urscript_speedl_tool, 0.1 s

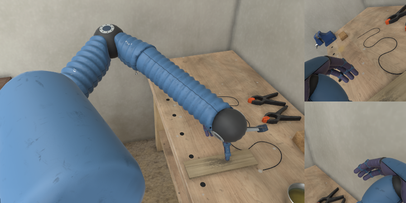R 533 421 575, -36 65 67, 81 -13 57, 116, tips 15 -27 139, 23 111 142, 6 111 142, -11 112 137. L 211 614 509, 17 98 4, 17 1 -99, 96, tips 15 14 141, 23 -97 142, 6 -97 142, -10 -98 137. Camera 704, -3 63 78, 100 4 0

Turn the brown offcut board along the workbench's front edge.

speedl(in_tool([-0.007, 0.003, 0.001, 0.00, 0.00, 0.00]), a=5) # right
rq_move(0) # right
set_thumb([0.000, 0.000, 0.000]) # right
set_index([0.000, 0.000, 0.000]) # right
set_middle([0.000, 0.000, 0.000]) # right
set_ring([0.000, 0.000, 0.000]) # right
speedl(in_tool([0.004, 0.049, 0.127, -0.02, -0.09, -0.06]), a=5) # left
rq_move(44) # left
set_thumb([0.000, 0.000, 0.000]) # left
set_index([0.000, 0.000, 0.000]) # left
set_middle([0.000, 0.000, 0.000]) # left
set_ring([0.000, 0.000, 0.000]) # left
